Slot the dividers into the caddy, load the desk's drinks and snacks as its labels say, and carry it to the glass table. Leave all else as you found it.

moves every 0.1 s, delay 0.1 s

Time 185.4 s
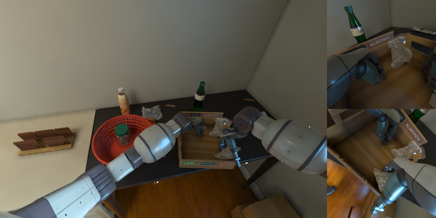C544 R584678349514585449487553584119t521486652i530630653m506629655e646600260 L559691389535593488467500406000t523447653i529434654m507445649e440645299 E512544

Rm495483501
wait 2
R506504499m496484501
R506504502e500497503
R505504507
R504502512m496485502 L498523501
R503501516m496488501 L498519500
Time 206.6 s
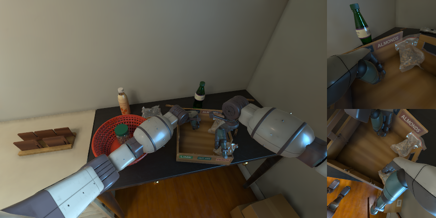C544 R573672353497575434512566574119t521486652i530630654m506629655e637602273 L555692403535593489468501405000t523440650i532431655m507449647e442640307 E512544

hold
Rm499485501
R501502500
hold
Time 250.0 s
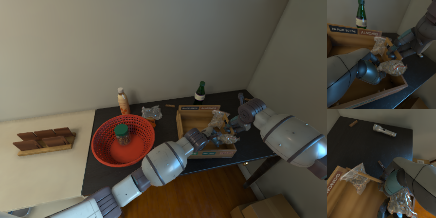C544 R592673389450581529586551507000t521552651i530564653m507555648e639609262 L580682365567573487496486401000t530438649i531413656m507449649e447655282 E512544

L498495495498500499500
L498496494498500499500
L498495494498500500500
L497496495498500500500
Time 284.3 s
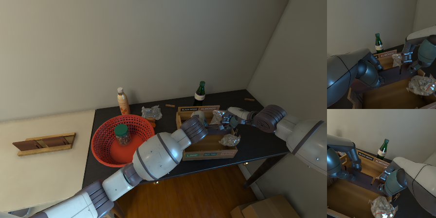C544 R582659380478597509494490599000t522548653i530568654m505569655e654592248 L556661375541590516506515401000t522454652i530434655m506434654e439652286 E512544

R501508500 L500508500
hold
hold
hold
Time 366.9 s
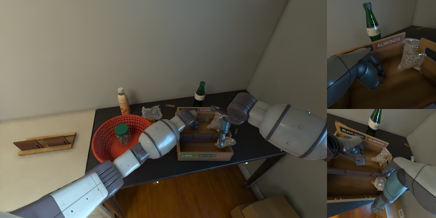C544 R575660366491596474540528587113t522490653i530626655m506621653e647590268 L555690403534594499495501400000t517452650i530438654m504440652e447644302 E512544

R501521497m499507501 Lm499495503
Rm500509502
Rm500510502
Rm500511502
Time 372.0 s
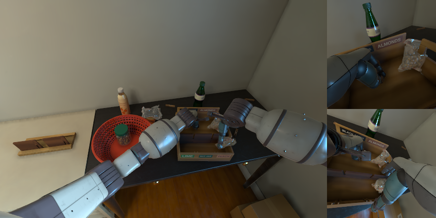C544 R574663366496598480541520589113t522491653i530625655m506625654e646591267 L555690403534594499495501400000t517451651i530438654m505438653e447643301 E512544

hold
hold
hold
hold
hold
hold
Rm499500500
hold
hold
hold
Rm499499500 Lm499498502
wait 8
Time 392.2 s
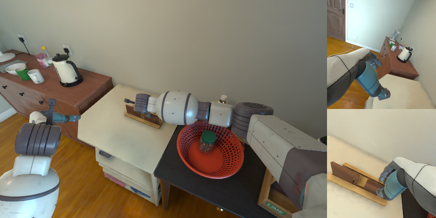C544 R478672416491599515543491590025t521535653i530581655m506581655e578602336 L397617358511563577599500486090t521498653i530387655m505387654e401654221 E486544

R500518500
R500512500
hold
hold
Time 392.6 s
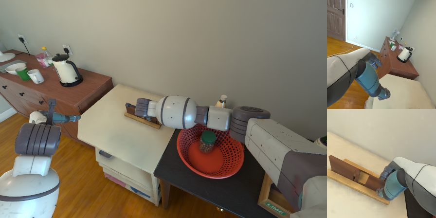C544 R478677416491599514543491590025t521535653i530581655m506581655e577605335 L397617358511563577599500486090t521498653i530387655m505387654e401654221 E486544

hold
Rt500501500i500498500m500498500
Rt500504500i500495500m500495500
Ri500494500m500495500
Rt500504501i500494500m500494500
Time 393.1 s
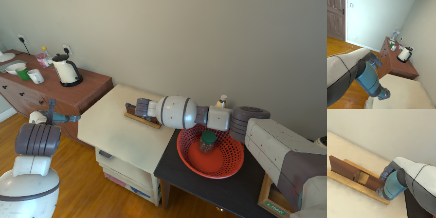C544 R478677416491599515543491590020t521538653i530578655m506578655e577605335 L397617358511563577599500486090t521498653i530387655m505387654e401654221 E486544

Rt500503501i500494500m500494500
Rt500504500i500494500m500494500
Rt500506500i500494500m500494500
Rt500506500i500494500m500494500
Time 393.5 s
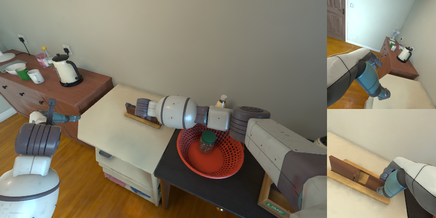C544 R478677416491599515543491590008t522542654i530570655m506571655e577605335 L397617358511563577599500486090t521498653i530387655m505387654e401654221 E486544

Rt500505500i500495500m500494500
Rt500505498i500496498m500498499
Rt501514495i500491496m500497497
Rt502523491i500487494m501494496
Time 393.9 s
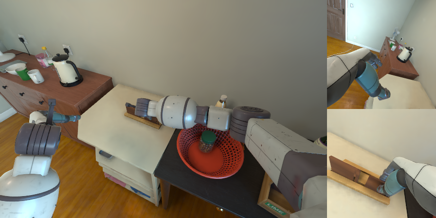C544 R478677416491599515543491590002t521544654i530567655m506567655e577605335 L397617358511563577599500486090t521498653i530387655m505387654e401654221 E486544

Rt503524491i499485494m501493496
Ri499484493m501492496
hold
hold
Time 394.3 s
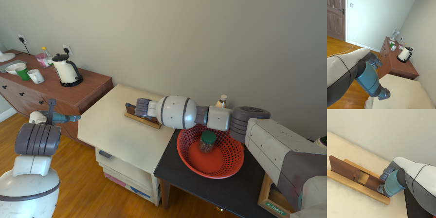C544 R478677416491599515543491590000t522546653i530566655m506567654e577605335 L397617358511563577599500486090t521498653i530387655m505387654e401654221 E486544

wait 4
R500499500
R500495500
R500490500
R500485500e503492504
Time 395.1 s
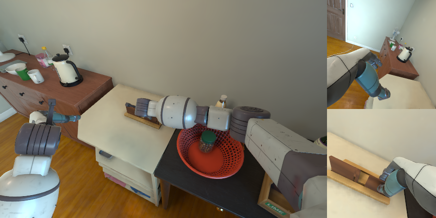C544 R478676416491599515543491590000t522546653i531566654m506567654e577604335 L397617358511563577599500486090t521498653i530387655m505387654e401654221 E486544

R500481500e503490505
R500470500e505487506
R500461500e506484507
R501455501e506482508
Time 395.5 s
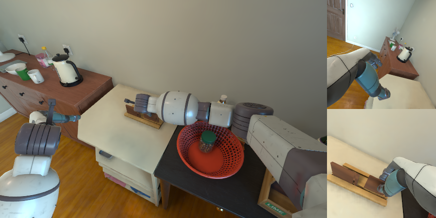C544 R478666416491598515543490590000t522546653i531566654m506567654e579599338 L397617358511563577599500486090t521498653i530387655m505387654e401654221 E486544

R500458500e504483507
R499474499
hold
hold
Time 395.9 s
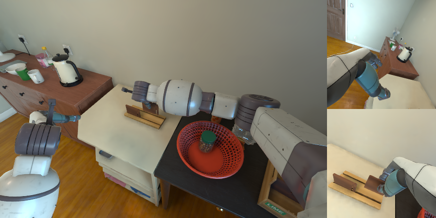C544 R478652416491598515543490590000t522546653i531566654m506567654e581594340 L397617358511562577599500486090t521498653i530387655m505387654e401654221 E486544

hold
hold
hold
hold
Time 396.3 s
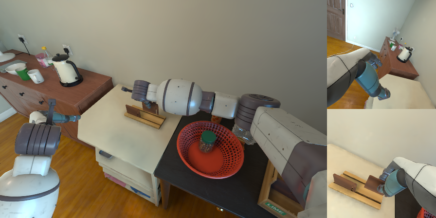C544 R478652416491599515543491590000t522546653i531566654m506567654e581594340 L397617358511563577599500486090t521498653i530387655m505387654e401654221 E486544

R501500500
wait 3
R516491487500496499500
R532482474500492499500
R543476468500490500500e561484485
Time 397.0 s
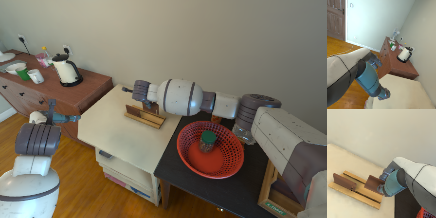C545 R483650412492599515540490591000t522546653i531566654m506567654e590593337 L397618358511563577599500486090t521498653i530387655m505387654e402654220 E486544

R543477466499489501500e560482483
R543478467499489500500e559481480
R542481468498490500500e557482476
R542482469499490500500e557479473
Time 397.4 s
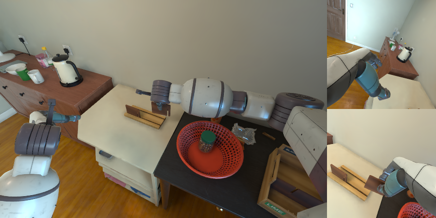C544 R499641400489599514526490596000t522546653i531566654m506567654e613586329 L397617358511563577599500485090t521498653i530387655m505387654e401654221 E486544

R544484468499489500500
R546489468498488500500t504523491
R547489469498489500500
R548492470499489500500
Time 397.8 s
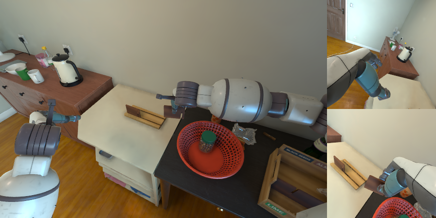C544 R517635387488599511511490599000t522546653i531566654m506567654e636577315 L397617358511562577599500485090t521498653i530387655m505387654e401654221 E486544

R548495470499489501500
R548497471499488501500e548467448
R549498472499488500500e545464446
R549499472499489500500
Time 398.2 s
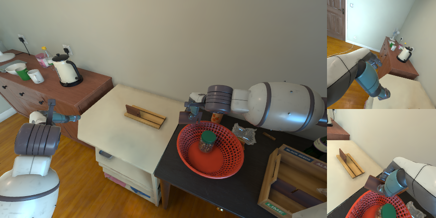C544 R537634375486599509495490599000t522546653i531566654m506567654e656565295 L397617358511562577599500485090t521498653i530387655m505387654e401654221 E486544

R549500471499489501500
R549499472499489501500
R549499472499489501500
R548499472499489500500
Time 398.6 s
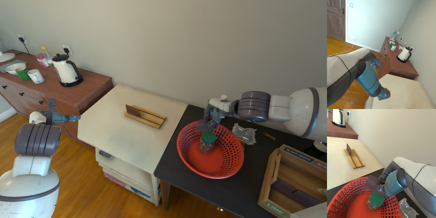C544 R557634364486599507479490597000t522546653i531566654m506567654e668550271 L397617358511562577599500485090t521498653i530387655m505387654e401654221 E486544

R548499472499488500500
R548499473499488501500
R548500473499489501500e506463451
R545499474499490501500e502464458
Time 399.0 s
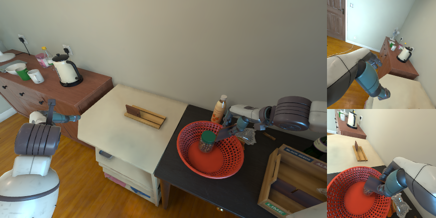C544 R577634352485599504463491593000t522546653i531566654m506567654e673534249 L397617358511563577599500486090t521498653i530387655m505387654e401654221 E486544

R542499475499490500500
R537499477499491500500
R531499479499492500500e495469481
R528499480499493500500e498486475
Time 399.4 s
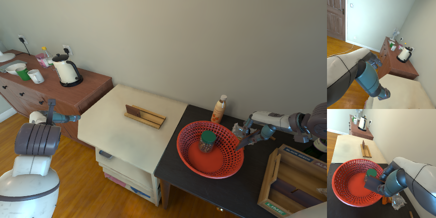C544 R594634342485599501451491587000t522546653i531566654m506567654e671519238 L397617358511563577599500486090t521498653i530387655m505387654e401654221 E486544

R527500478499493501500
R529500474500492501500
R530500470500491501500
R531499465500490501500
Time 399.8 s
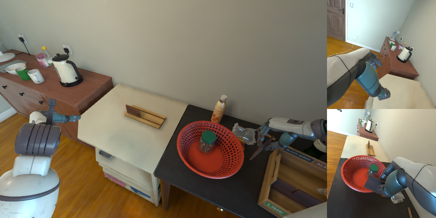C544 R606634333485599500443492582000t522546653i531566654m506567654e671521222 L397617358511563577599500486090t521498653i530387655m505387654e401654221 E486544

R531499460500490501500
R532500456500490501500
R531500454499489500500
R530500454499489500500
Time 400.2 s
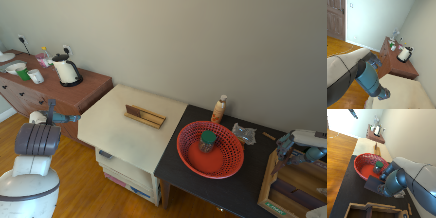C544 R620634316485599498432491573000t522546653i531566654m506567654e668527200 L397617358511563577599500485090t521498653i530387655m505387654e401654221 E486544

R529500455499490500500
R526508460499491500500
R521518468499493500500
R513528481499496500500
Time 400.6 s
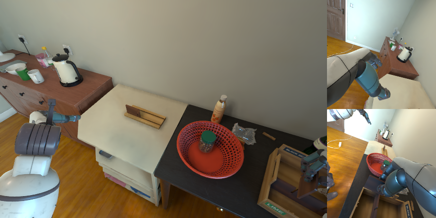C544 R631636299486599496423491563000t522546653i531566654m506567654e664531187 L397617358511562577599500486090t521498653i530387655m505387654e401654221 E486544

R506532493
R502524500499499499500
hold
R500501500
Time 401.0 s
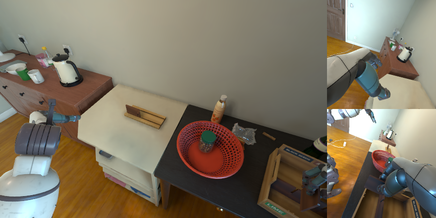C544 R633646295486599495421492561000t522546653i531566654m506567654e665535189 L397617358511563577599500486090t521498653i530387655m505387654e401654221 E486544

hold
hold
hold
R503504503
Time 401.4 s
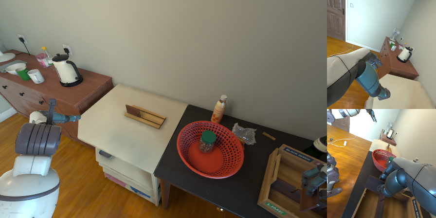C544 R634646295486599495421492561000t522546653i531566654m506567654e666534189 L397617358511563577599500486090t521498653i530387655m505387654e401654221 E486544

R506509505501500499500
R507511506501499499500
R506511505
R504511504501500500500e503504508
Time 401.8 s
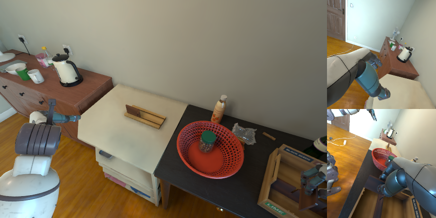C544 R636650297487599496421492560000t522546653i531566654m506567654e667537192 L397617358511563577599500486090t521498653i530387655m505387654e401654221 E486544

R502512502
R500512500
R500511500
R500511499
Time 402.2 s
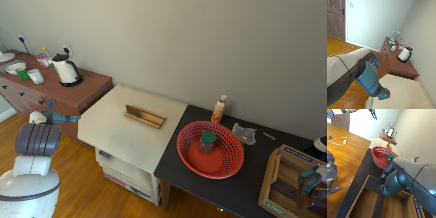C544 R636655298487599496421492561000t522546653i531566654m506567654e668539194 L397617358511563577599500486090t521498653i530387655m505387654e401654221 E486544

R500511500
R500511500
R500511500
R500511500
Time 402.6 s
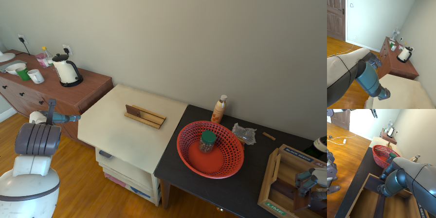C544 R636659298487599496421492561000t522546653i531566654m506567654e668541196 L397617358511563577599500486090t521498653i530387655m505387654e401654221 E486544

R499510500
R500506500
R500502500
hold
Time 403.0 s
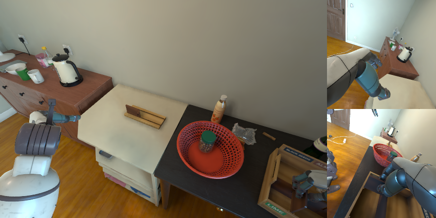C544 R636663298487599496421492560000t522546653i531566654m506567654e669542197 L397617358511563577599500486090t521498653i530387655m505387654e401654221 E486544

hold
hold
Rt505523491
hold
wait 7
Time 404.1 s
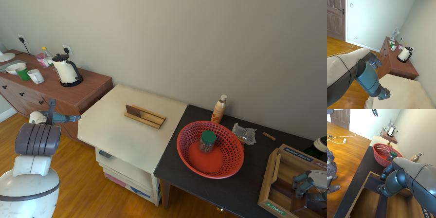C544 R636663298487599496421492560000t523546653i531566654m507567654e669542197 L397617358511563577599500486090t521498653i530387655m505387654e401654221 E486544

hold
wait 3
R500501500
R500504500
R500508500
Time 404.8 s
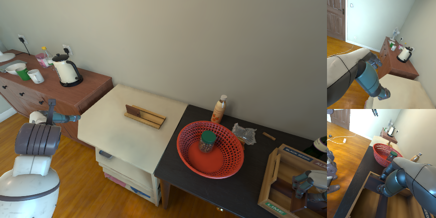C544 R636663298487599496421492560000t522546653i531566654m507567654e669543197 L397617358511563577599500486090t521498653i530387655m505387654e401654221 E486544

R500510500
R500511500
R501513500
R501516499
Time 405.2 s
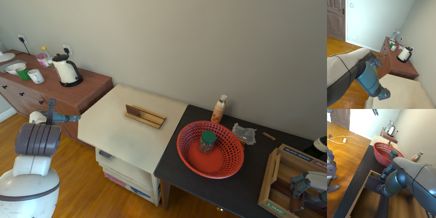C544 R636667298487599497421492560000t524547653i531567655m506568654e670545199 L397617358511563577599500486090t521498653i530387655m505387654e401654221 E486544

R501519500
R501519500
R501517500
R501515499t501522492
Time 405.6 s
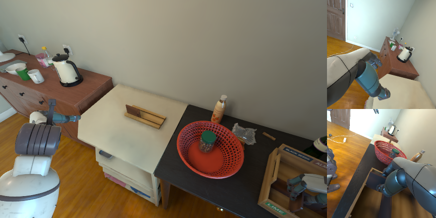C544 R636672298487599496421492560000t525547653i531567655m506568654e670548201 L397617358511563577599500486090t521498653i530387655m505387654e401654221 E486544

R501514499
R501513499
R501510500
R501507500
